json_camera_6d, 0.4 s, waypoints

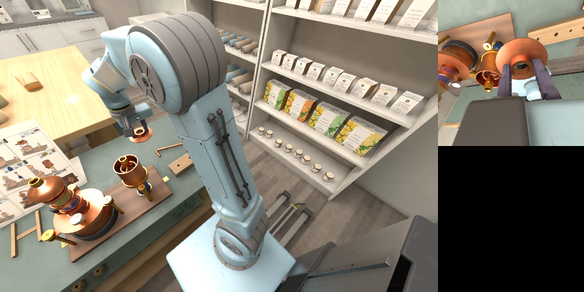R -289 -42 568, -1 66 75, 76 -48 44, 33. Base. Camera 644, 0 -66 -75
{"arm": {"position": [-0.289, -0.042, 0.568], "rotation": [-0.651, -0.571, 0.501, 0.759, -0.484, 0.435], "gripper": 0.033}, "base": [0.000, 0.000, 0.000]}

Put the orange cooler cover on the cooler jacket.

{"arm": {"position": [-0.308, 0.029, 0.477], "rotation": [-0.652, -0.568, 0.503, 0.758, -0.484, 0.437], "gripper": 0.000}, "base": [0.000, 0.000, 0.000]}
